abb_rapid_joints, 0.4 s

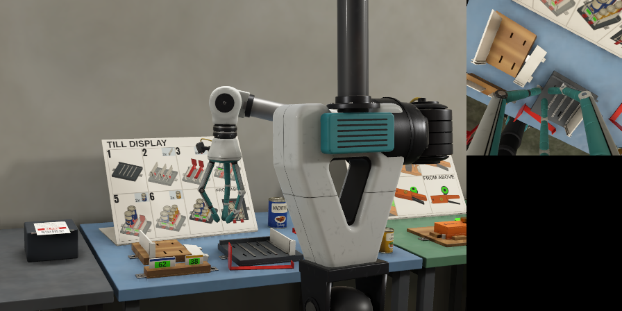R joints 88 26 -75 88 -97 101 -24, 549 -28 918, 0 0 -100, -10 -99 0, 18, tips 0 -15 199, 13 8 199, -13 8 199. Torso joints 292. Base. Camera -892 672 1298, 89 -44 -14, -45 -89 2
MoveAbsJ [87.8,26.4,-75.1,88.2,-96.9,101.5,-23.9], vmax, fine, tool0;
g_MoveTo 17.7;
Set_thumb [0.0,-14.8,199.3];
Set_index [13.2,7.8,199.3];
Set_middle [-13.4,8.0,199.5];
Set_torso [291.6];
Set_base [0.0,0.0,0.0];

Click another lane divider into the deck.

MoveAbsJ [90.2,9.5,-76.5,69.9,-98.9,100.2,-25.1], vmax, fine, tool0;
g_MoveTo 18.5;
Set_thumb [0.0,-15.3,199.1];
Set_index [13.3,7.8,199.3];
Set_middle [-13.1,8.0,199.5];
Set_base [0.1,0.0,0.0];
